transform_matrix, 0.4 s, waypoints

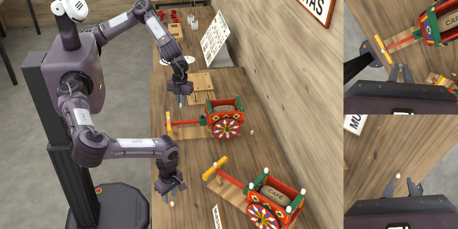R 397 -394 62, 0 0 -100, -77 -64 0, 34. L 483 -6 242, 0 0 -100, 87 -49 0, 15. Base. Camera 407 -1237 1153, 2 78 -62, 100 -7 -5
right matrix: 0.636 -0.771 -0.004 0.397 -0.771 -0.636 0.002 -0.394 -0.004 0.002 -1.000 0.062; gripper: 0.034
left matrix: 0.489 0.872 0.002 0.483 0.872 -0.489 0.002 -0.006 0.003 0.001 -1.000 0.242; gripper: 0.015
base: 0.000 0.000 0.000

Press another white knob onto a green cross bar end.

right matrix: 0.636 -0.771 -0.003 0.397 -0.771 -0.637 0.002 -0.392 -0.004 0.001 -1.000 0.062
left matrix: 0.490 0.872 0.002 0.482 0.872 -0.490 0.003 -0.006 0.003 0.001 -1.000 0.243; gripper: 0.000
base: 0.001 0.000 0.000
